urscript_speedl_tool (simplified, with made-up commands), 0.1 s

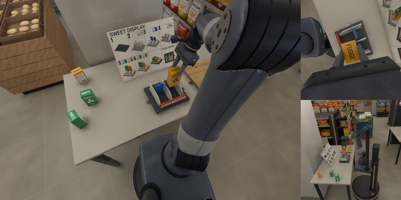R 124 446 442, -35 93 -14, -35 2 94, 41. Base. Head -9 58. Camera 1505, 0 85 52, 100 0 0

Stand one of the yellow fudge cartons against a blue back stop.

speedl(in_tool([-0.054, -0.015, 0.074, -0.05, 0.05, -0.14]), a=5)
rq_move(165)
set_base([0.000, 0.000, 0.00])
set_head([0.00, 0.00])
